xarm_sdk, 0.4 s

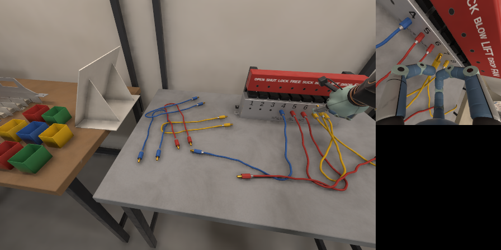R 617 -210 997, 67 -16 -72, 15 -93 35, 6, tips 0 -15 133, 3 2 126, -12 9 133. Base. Camera 92 222 1318, 75 11 -66, 14 -99 0
arm.set_servo_cartesian([617.3, -209.8, 996.7, 154.3, -37.0, 25.1])
arm.set_gripper_position(37)
arm.move_thumb(0.0, -14.5, 132.5)
arm.move_index(3.2, 1.8, 126.0)
arm.move_middle(-12.2, 8.9, 132.8)
base.move(0.0, 0.0, 0.0)

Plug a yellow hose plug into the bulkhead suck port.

arm.set_servo_cartesian([584.0, -267.3, 967.1, 155.3, -35.8, 9.7])
arm.set_gripper_position(57)
arm.move_thumb(0.0, -13.7, 132.0)
arm.move_index(10.3, 6.3, 131.6)
arm.move_middle(-11.0, 7.4, 132.2)
